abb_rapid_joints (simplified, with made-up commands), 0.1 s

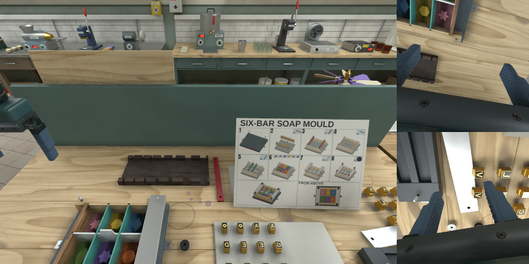R joints 96 79 -115 70 -82 73 -113, 406 -600 130, -1 0 -100, 98 21 -1, 57. L joints 133 68 -125 104 -74 92 -149, 421 371 316, 1 0 -100, 0 100 0, 110. Torso joints 510. Base. Head 0 36. Camera 117 0 594, 81 0 -59, 0 -100 0
T_ROB_R: MoveAbsJ [95.7,78.8,-114.5,69.8,-82.0,73.1,-112.7], v10, fine, tool0;
T_ROB_R: g_MoveTo 56.7;
T_ROB_L: MoveAbsJ [132.9,68.1,-124.6,103.7,-74.4,91.9,-148.6], v10, fine, tool0;
T_ROB_L: g_MoveTo 110.0;
Set_torso [510.2];
Set_base [0.0,0.0,0.0];
Set_head [-0.1,36.0];

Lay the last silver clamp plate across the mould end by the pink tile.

T_ROB_R: MoveAbsJ [91.0,75.8,-114.6,60.9,-77.9,69.5,-116.3], v400, fine, tool0;
Set_base [-0.1,-0.1,0.0];
